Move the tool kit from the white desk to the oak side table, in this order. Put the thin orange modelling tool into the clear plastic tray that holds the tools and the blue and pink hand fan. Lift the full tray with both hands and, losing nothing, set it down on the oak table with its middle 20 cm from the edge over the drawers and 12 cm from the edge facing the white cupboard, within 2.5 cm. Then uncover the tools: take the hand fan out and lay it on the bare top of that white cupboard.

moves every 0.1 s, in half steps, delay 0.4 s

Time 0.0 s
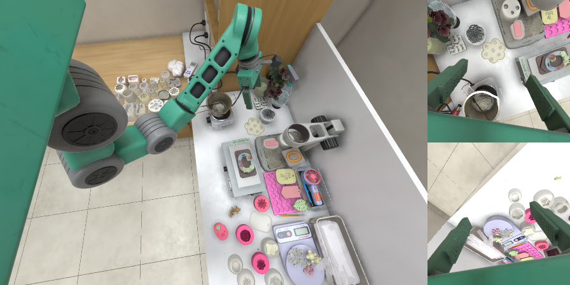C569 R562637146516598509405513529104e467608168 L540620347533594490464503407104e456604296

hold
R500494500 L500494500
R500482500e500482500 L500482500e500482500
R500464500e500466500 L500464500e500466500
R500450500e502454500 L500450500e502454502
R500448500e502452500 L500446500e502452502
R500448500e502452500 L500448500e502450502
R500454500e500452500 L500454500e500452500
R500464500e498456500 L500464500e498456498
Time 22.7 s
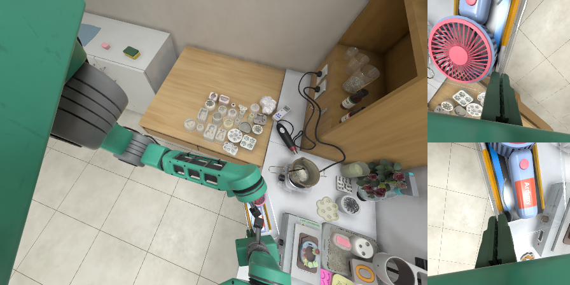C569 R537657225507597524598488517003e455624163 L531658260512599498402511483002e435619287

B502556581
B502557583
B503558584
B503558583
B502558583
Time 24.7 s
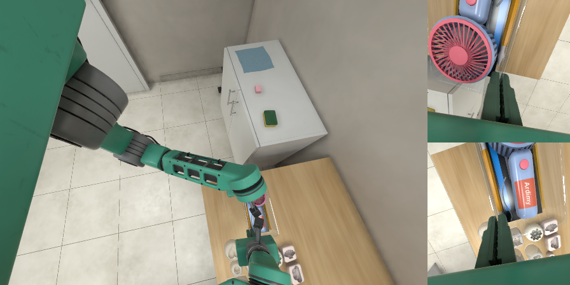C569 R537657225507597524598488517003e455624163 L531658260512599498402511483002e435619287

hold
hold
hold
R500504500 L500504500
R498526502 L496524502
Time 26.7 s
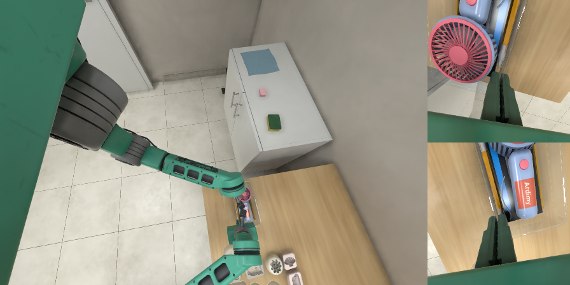C569 R534699228506597524597489520003e452629160 L527700263512599499403511479002e429625289

R500504500 L502504500
R500508500 L500508500
R500508500 L500508500
R500508500 L500508500
R502508500 L500508500
R502510500 L500510500
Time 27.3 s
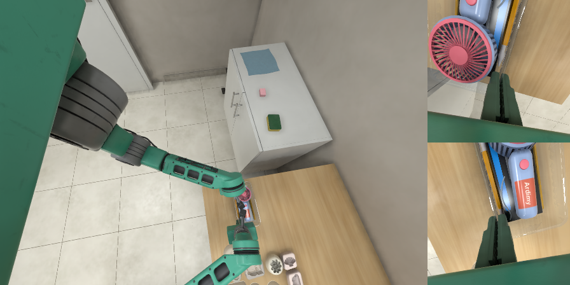C569 R534700228506597524597489520003e452629160 L527701263512599498403511480002e429625289

R500500500 L500498500
hold
hold
hold
hold
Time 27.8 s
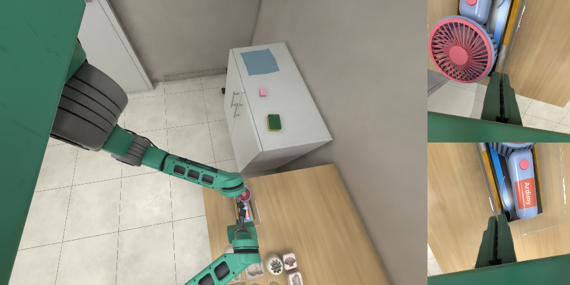C569 R534701228507597524597488520002e452629160 L527702263512599498403512479002e429625289

hold
R500500500500500500510 L500500500500500500510
R500500498500500500506 L500500500500500500506
hold
hold
R500500500
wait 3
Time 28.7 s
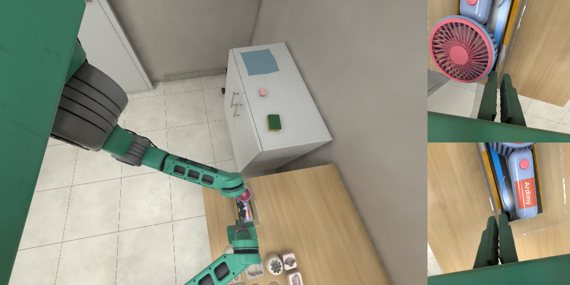C569 R534701228506597524597489520009e452629160 L527702263512599498403511479012e429625289

R500486496 L498486500
R498470492 L496470500
R496454490 L494454500
R497446486 L494446500500500500531
R497430478498498498500 L498444496
R498422468498496494540 L507448486496502500500
R498422452497490488540 L526464469490504500500
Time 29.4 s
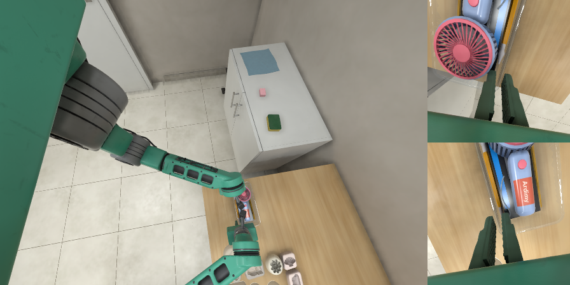C569 R534698227507597524597488520012e451628160 L526699263512599498403511479012e428625289

R499430440495486484540 L542484452484506499500
R503436430493484480540 L555494443480506501500
R503440430493482478540 L555498441480506499500
R503450440493484480540 L546500450482506499500
R500462456495488486540 L532502462486504499500
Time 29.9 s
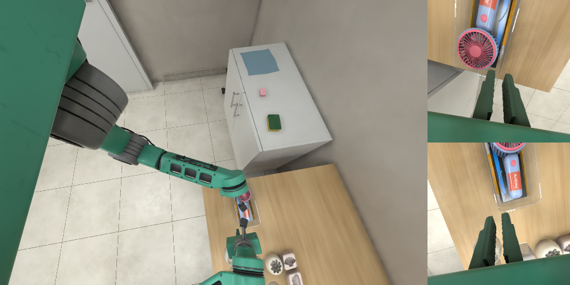C569 R533681220510597524596484523012e445625157 L527687260512599495403511480018e429623289

R501480478496494492539 L519500481492502500500
L508498492
R500500500
hold
hold
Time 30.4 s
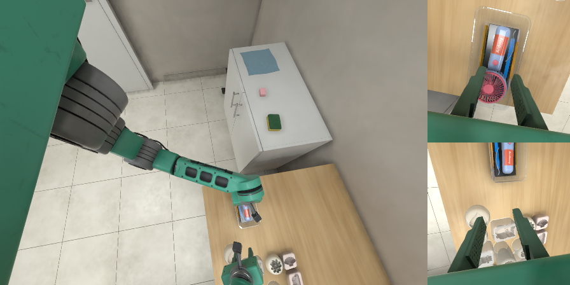C569 R533666205523595521588470537051e432619155 L539686247511597479402508484043e441625286

hold
hold
L502512498500500498500
L504524496498500498500
L506536492
L508538490
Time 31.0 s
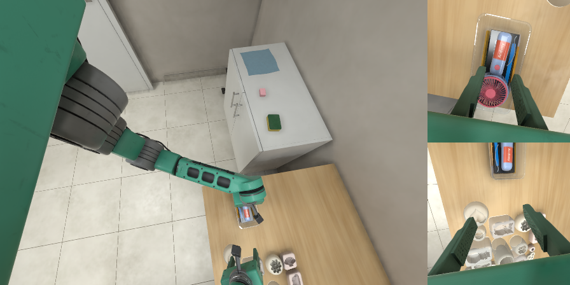C569 R533666203525595520587469538081e431619155 L540686246512597478402508484043e442626286

L506540490
L504536490
L502530492
L502522494
L502512498
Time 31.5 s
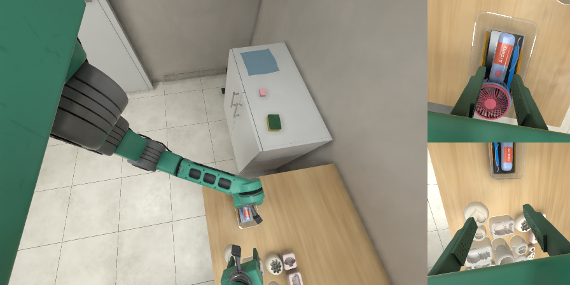C569 R533666204525595520587469538081e431619155 L542693244512597477402509484043e443626285

hold
hold
L500500500500500500460
L500500500500500500460
L500500500500500500460
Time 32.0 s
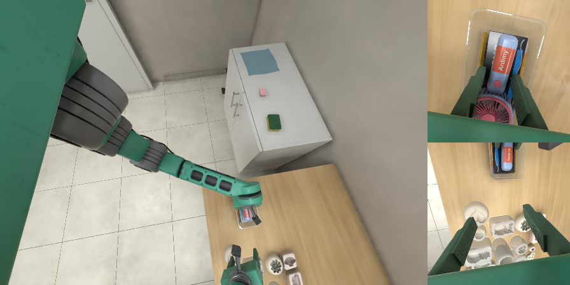C569 R533666203525595520587469538081e431619155 L542699243512597477402509484043e444627285

L500500500
hold
L500500500500500500463
hold
hold
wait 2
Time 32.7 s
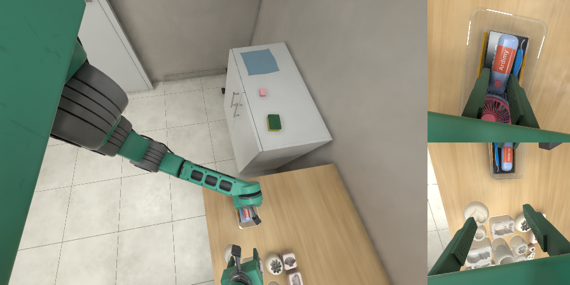C569 R533666203525595520587469538081e431619155 L542699243512597477402509484029e444627285

L500484500
L500466500
L502446502
L504436506
L515424521
L526422535500500500500
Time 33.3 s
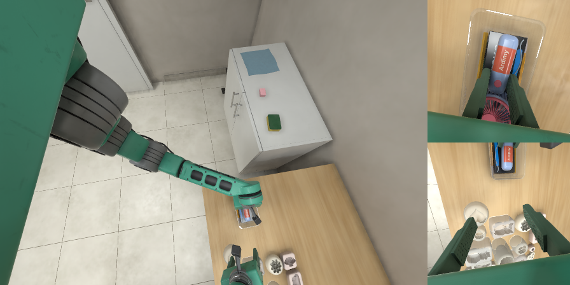C569 R533666203525595520587469538081e431619155 L542697243513597477402509484029e444627285

L536426552
L541432562
L549446570500500500500
L554460577
L556474583
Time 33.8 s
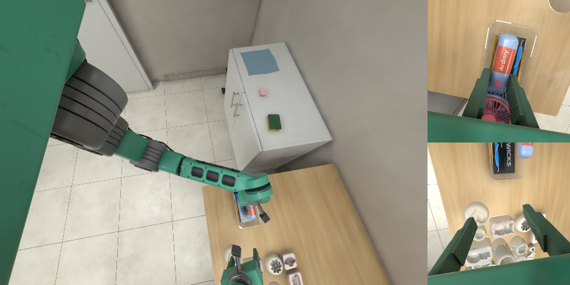C569 R533666203525595520587469538081e431619155 L546680248513596477402509484029e445625285

L556478583
L547484570
L536486552
L519494527
hold
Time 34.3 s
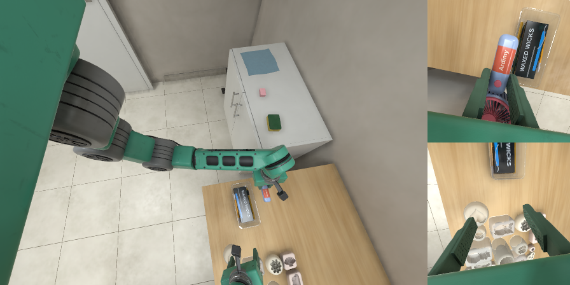C569 R533665203525595520587469538081e431619155 L559669267513596476402509484028e456623284

hold
hold
hold
B502502500
B506507500
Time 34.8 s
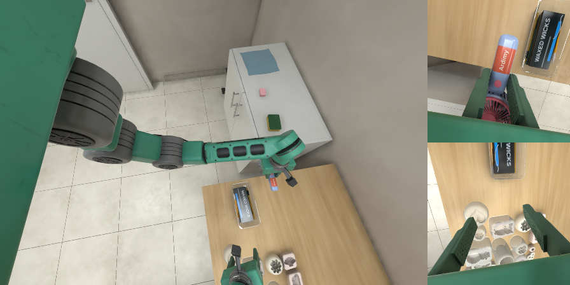C569 R533666203525595520587469538081e431619155 L565667276513596477402509484028e464621286

B513514500
B521521500
B528528500
B534534500
B539539500
B543543500
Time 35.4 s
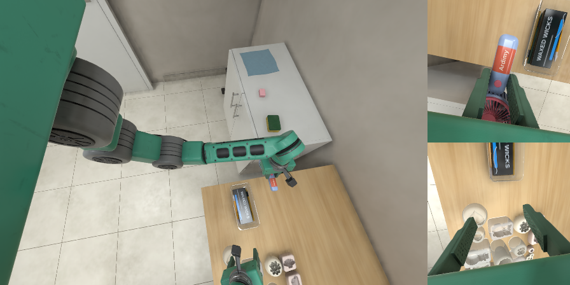C569 R533665203524595520587469538081e431619155 L565667275513596477402509484028e464621286

B546546500
B548548500
B549549500
B549550500
B547548500
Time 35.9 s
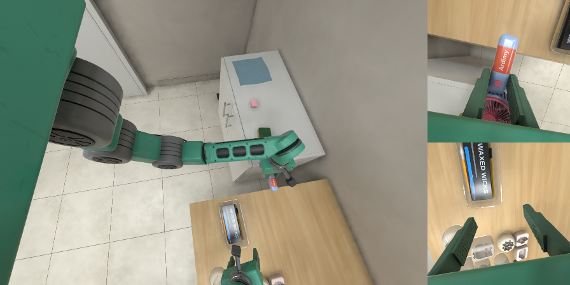C569 R533665203525595520587469538081e431619155 L565667276513596477402509484028e464621286

B545545500
B541541500
B537537500
B532532501
B525526501
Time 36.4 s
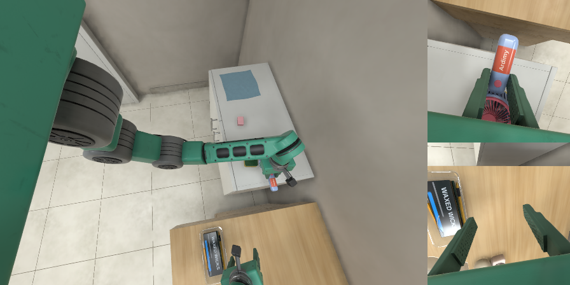C569 R533666204525595520587469538081e431619155 L565667276513596477402509484028e464621286

B518518500
B511511499
hold
L498500498
hold
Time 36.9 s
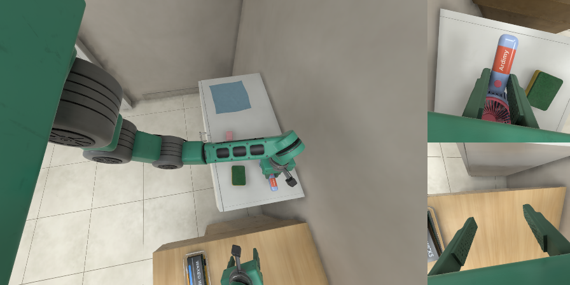C569 R533666204525595520587469538081e431619154 L566667276513596477402509484028e463621286

hold
hold
L502526500
L502554498
L500578498
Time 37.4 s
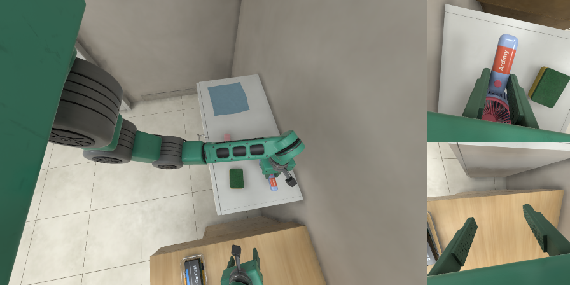C569 R533666203524595520587469538081e431619155 L565667276513596477402509484028e464621286

L504580500
L502570500
L502550500
L500524500
L500508500
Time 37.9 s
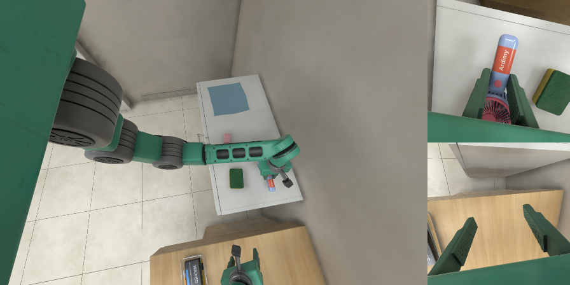C569 R533666203525595520587469538081e431619155 L565676276512596477402509484028e463622286

hold
hold
hold
L500500500
L500504500
